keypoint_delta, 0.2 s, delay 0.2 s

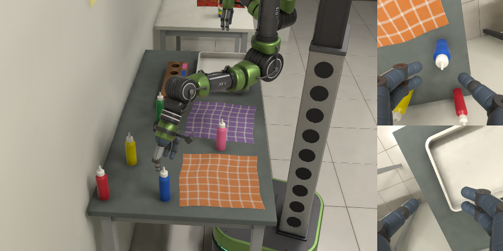R 194 833 2072, 0 100 0, -35 0 -94, 60, tips 0 -39 145, 12 38 146, -12 38 146. L -75 862 1051, -11 99 5, -42 0 -91, 51, tips 0 35 146, 12 -33 146, -12 -33 146. Base. Camera 1022, 0 57 82, 100 0 0

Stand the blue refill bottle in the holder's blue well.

R500500500501500504498500495t500500500i500500500m500500500 L500567497504499508495499493t500496499i500503500m500503500 B500500500
